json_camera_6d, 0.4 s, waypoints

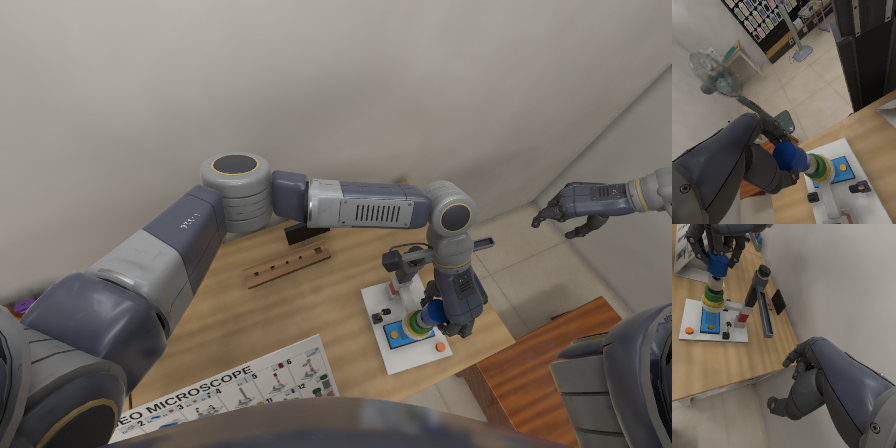R 460 10 629, 0 49 87, -93 -32 18, 34, tips 15 13 124, 15 80 125, 6 43 74, -10 40 66, -21 39 60. L 196 168 571, -1 46 89, -44 -80 41, 38, tips 16 -19 124, 24 -72 125, 5 -73 125, -10 -43 56, -22 -42 51. Base. Head 0 60. Camera 853, 0 -49 -87
{"right": {"position": [0.460, 0.010, 0.629], "rotation": [-0.365, 0.810, -0.459, -0.931, -0.319, 0.177], "gripper": 0.034, "thumb": [0.015, 0.013, 0.124], "index": [0.015, 0.080, 0.125], "middle": [0.006, 0.043, 0.074], "ring": [-0.010, 0.040, 0.066], "little": [-0.021, 0.039, 0.060]}, "left": {"position": [0.196, 0.168, 0.571], "rotation": [-0.900, 0.384, -0.207, -0.437, -0.799, 0.414], "gripper": 0.038, "thumb": [0.016, -0.019, 0.124], "index": [0.024, -0.072, 0.125], "middle": [0.005, -0.073, 0.125], "ring": [-0.010, -0.043, 0.056], "little": [-0.022, -0.042, 0.051]}, "base": [0.000, 0.000, 0.000], "head": [0.000, 1.052]}

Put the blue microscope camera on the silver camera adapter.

{"right": {"position": [0.460, 0.011, 0.629], "rotation": [-0.365, 0.810, -0.459, -0.931, -0.319, 0.177], "gripper": 0.034, "thumb": [0.015, 0.013, 0.124], "index": [0.015, 0.080, 0.125], "middle": [0.006, 0.043, 0.073], "ring": [-0.010, 0.041, 0.066], "little": [-0.021, 0.039, 0.060]}, "left": {"position": [0.196, 0.174, 0.579], "rotation": [-0.899, 0.384, -0.208, -0.437, -0.797, 0.417], "gripper": 0.024, "thumb": [0.019, -0.048, 0.116], "index": [0.022, -0.056, 0.121], "middle": [0.006, -0.059, 0.121], "ring": [-0.011, -0.042, 0.056], "little": [-0.021, -0.042, 0.051]}, "base": [0.000, 0.000, 0.000], "head": [0.002, 1.051]}
